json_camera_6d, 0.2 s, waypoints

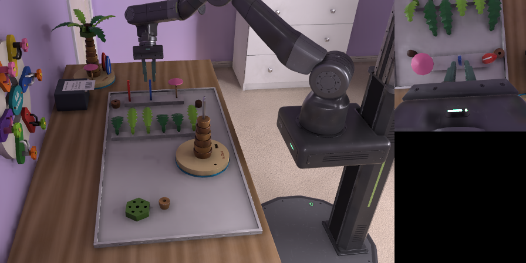R -179 -200 1571, 5 99 9, -99 6 -11, 20. Base. Camera 838, 2 -82 -57
{"arm": {"position": [-0.179, -0.200, 1.571], "rotation": [0.119, 0.084, -0.989, -0.992, 0.056, -0.115], "gripper": 0.020}, "base": [0.000, 0.000, 0.000]}

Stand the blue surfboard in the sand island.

{"arm": {"position": [-0.177, -0.170, 1.573], "rotation": [0.119, 0.084, -0.989, -0.992, 0.056, -0.115], "gripper": 0.020}, "base": [0.000, 0.000, 0.000]}
